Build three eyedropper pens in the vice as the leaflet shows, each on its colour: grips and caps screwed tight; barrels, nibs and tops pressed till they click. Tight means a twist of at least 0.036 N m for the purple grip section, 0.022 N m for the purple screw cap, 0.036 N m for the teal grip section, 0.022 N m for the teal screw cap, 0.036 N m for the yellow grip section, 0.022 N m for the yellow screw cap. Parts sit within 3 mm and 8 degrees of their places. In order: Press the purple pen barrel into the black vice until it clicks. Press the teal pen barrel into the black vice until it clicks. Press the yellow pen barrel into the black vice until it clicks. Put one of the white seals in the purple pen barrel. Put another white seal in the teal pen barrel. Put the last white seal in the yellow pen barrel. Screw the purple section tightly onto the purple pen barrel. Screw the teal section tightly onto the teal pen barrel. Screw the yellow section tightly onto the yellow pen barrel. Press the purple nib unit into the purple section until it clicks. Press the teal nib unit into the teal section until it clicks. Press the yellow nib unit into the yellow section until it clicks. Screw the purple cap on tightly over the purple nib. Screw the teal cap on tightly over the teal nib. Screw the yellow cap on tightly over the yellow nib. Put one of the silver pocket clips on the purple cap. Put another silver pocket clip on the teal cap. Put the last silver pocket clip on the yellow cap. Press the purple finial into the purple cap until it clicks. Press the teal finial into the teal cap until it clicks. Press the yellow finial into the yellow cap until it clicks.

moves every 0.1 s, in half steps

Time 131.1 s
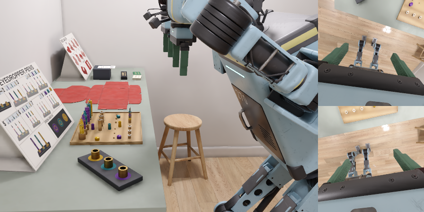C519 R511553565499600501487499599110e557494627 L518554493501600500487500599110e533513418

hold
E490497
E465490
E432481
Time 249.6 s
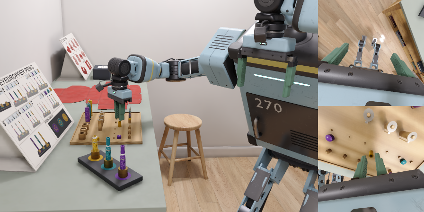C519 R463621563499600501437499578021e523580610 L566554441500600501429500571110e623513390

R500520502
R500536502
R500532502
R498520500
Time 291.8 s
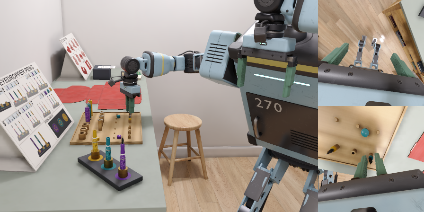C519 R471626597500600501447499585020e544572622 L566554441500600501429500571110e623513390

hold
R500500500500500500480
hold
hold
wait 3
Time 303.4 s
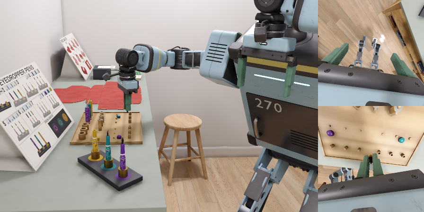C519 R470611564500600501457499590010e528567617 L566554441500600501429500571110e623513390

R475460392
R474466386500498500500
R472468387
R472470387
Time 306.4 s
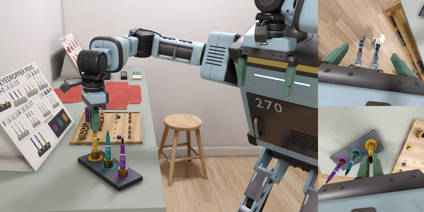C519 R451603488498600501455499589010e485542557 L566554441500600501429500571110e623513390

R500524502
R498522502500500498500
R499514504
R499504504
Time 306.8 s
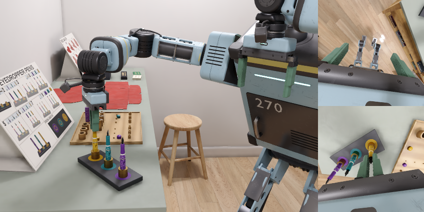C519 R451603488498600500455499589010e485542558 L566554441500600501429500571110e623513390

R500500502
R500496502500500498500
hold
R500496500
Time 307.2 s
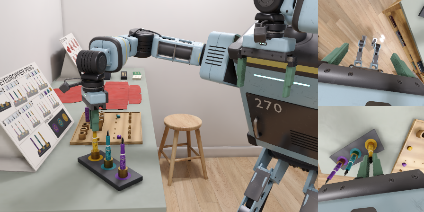C519 R451603488499600500455500589010e485542558 L566554441500600501429500571110e623513390

hold
hold
R500500500
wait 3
R500500500500500500511
hold
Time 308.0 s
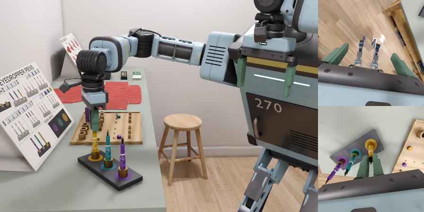C519 R451603488499600500455500589018e485542558 L566554441500600501429500571110e623513390

hold
hold
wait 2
R500478500
R500456502
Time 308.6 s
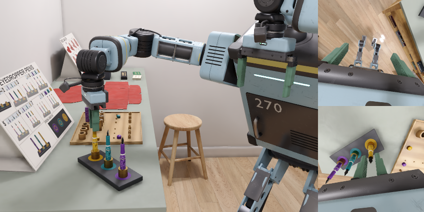C519 R451601488499600500455500589021e485541558 L566554441500600501429500571110e623513390

R499442508500498500500
R493442523500496500507
R483460557500486500500
R475484588502476500500
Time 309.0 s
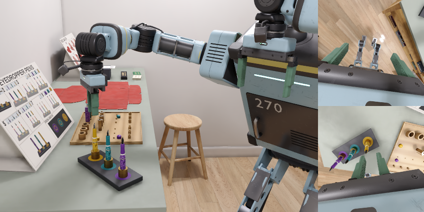C519 R449590494499600500451500587028e487538563 L566554440500600501429500571110e623513390

R470500602502468500500
R471508604500462500500
R471514606500458500500
R471516606502458500500
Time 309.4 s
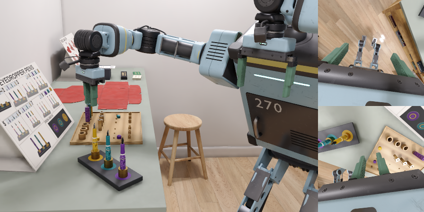C519 R443591518499600500429500570028e491542578 L566554441500600501429500571110e623513390

R469516605502460502500
R469516605500460502500
R469518607500460500500
R469516607502460500500
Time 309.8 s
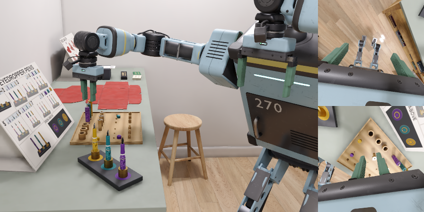C519 R436594541499600500411499546028e497548590 L566554441500600501429500571110e623513390

R469518605502458502500
R468522603502460502500
R472532596502466500500
R474540584500474500500
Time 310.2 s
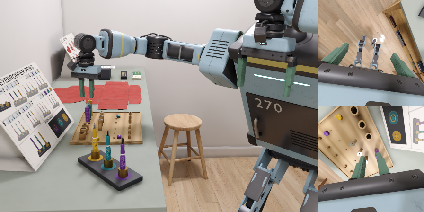C519 R430599564499600501402499518028e500551595 L566554441500600501429500571110e623513390

R485544554500486502500
R493538523
R499522504502498500500
hold
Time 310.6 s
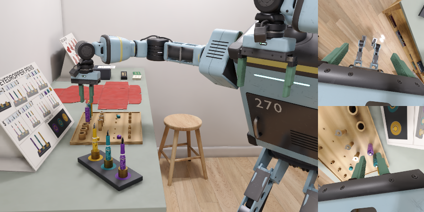C519 R428607572499600501401499511028e501553596 L566554441500600501429500571110e623513390

hold
R500500500
hold
hold
R500518498
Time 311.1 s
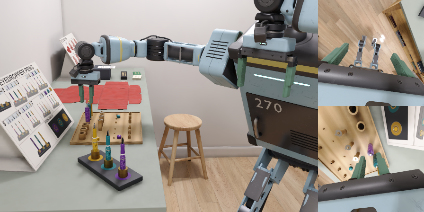C519 R428607571499600502401499511028e501553596 L566554441500600501429500571110e623513390

R500538496498500500500
R500550498
R500550500
R500538500
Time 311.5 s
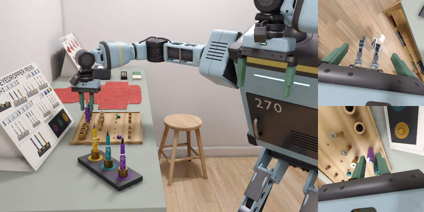C519 R428617571499600501401499511028e501554596 L566554441500600501429500571110e623513390

R500520500
hold
hold
R500500500500500500488
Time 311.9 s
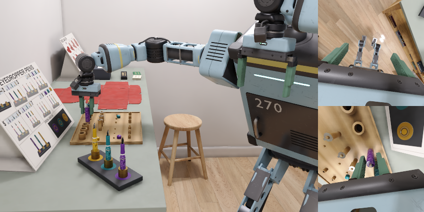C519 R428619571499600501401499511028e501554595 L566554441500600501429500571110e623513390

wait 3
R500500500500500500496
hold
hold
R500496500
R500488500
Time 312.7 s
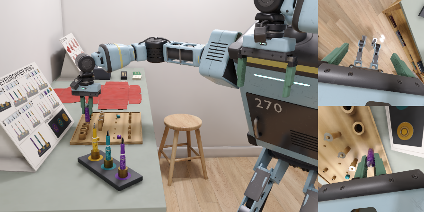C519 R428619571499600501401499511019e501554595 L566554441500600501429500571110e623513390

R500470500
R500452500
R500426500
R502406498
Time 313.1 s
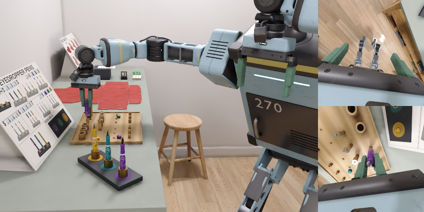C519 R428608571499600501401499511019e501553596 L566554441500600501429500571110e623513390

R510412481502494500500
R519428459502484500500
R530448432500464500500
R541462408500442498500
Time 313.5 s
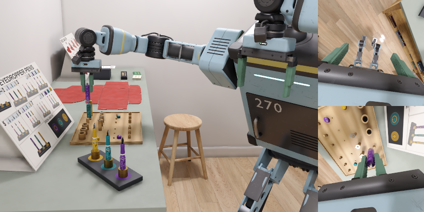C519 R432592562499600501400499497019e501551595 L566554441500600501429500571110e623513390

R548474395500424500500
R549480393500414500500
R549484393500410498500
R547484393500410498500e477478464
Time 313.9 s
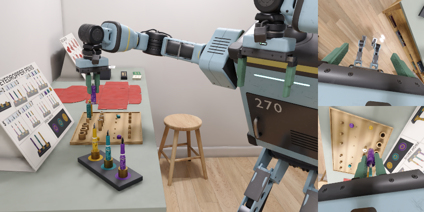C519 R442587539499600501421500439019e498546591 L566554441500600501429500571110e623513390

R547486393500410500500
R550486395500410500500
R548482395498410500500
R548482395498410498500
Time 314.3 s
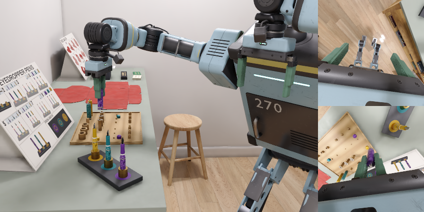C519 R452584516499600501478500402019e493540581 L566554441500600501429500571110e623513390

R548484395500410498500e478470434
R547484393500410500500e479474428
R547484393500412500500e482472422
R547484393500412500500e486474417
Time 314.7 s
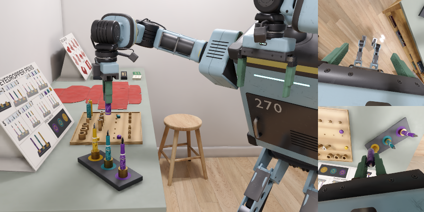C519 R463580492499600501545501411019e488533565 L566554441500600501429500571110e623513390

R548486395500412498500
R546488396498416498500
R544498400498434498500
R539512411500454500500
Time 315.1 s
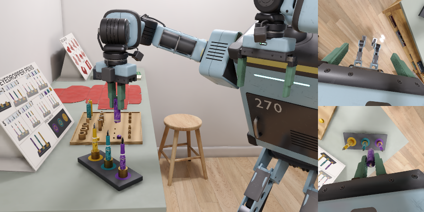C519 R473578469500600501588500452019e487528545 L566554441500600501429500571110e623513390

R527528442500476500500
R511532474498492500500
R501522494498498500500
R500508500
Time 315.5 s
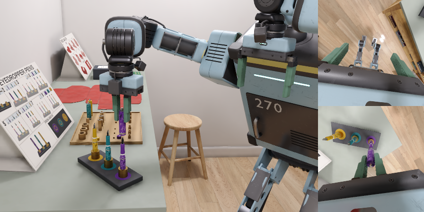C519 R477584461500600500593500463019e487529537 L566554441500600501429500571110e623513390

hold
hold
hold
hold
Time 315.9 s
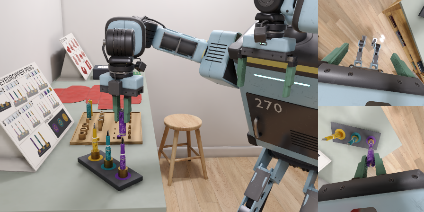C519 R477584461500600500593500463019e487529537 L566554441500600501429500571110e623513390

R498514500
R498528500
R498544500e494522499
R500550498e492530503
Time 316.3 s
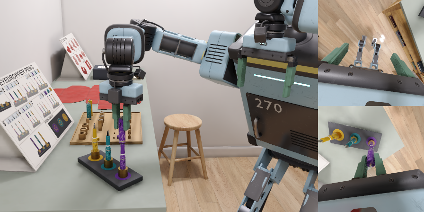C519 R477591461500600501593500463019e486532537 L566554441500600501429500571110e623513390

R500548498e494524499
R500538500
R500530500
R500522500500504500500
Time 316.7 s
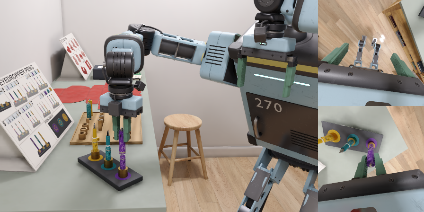C519 R477599460500600500593500462019e485536537 L566554441500600501429500571110e623513390

R500512500500522500500
R500512500500546500500
R498510500500574500507
R498510500502598500506
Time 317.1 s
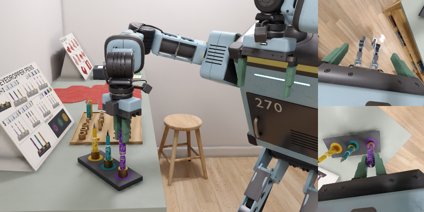C519 R477599460500600499569499428019e485535537 L566554441500600501429500571110e623513390

R498510502502606500500e500502496
R500506500502608500500
R500502500500606500500
R500502500500606500500
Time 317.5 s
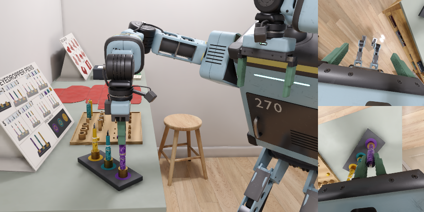C519 R477600460500600500495500400019e486534537 L566554441500600501429500571110e623513390

R500502500500606500500
R500502500500606500500e502492502
R500502500500608500500
R498502500500608500500
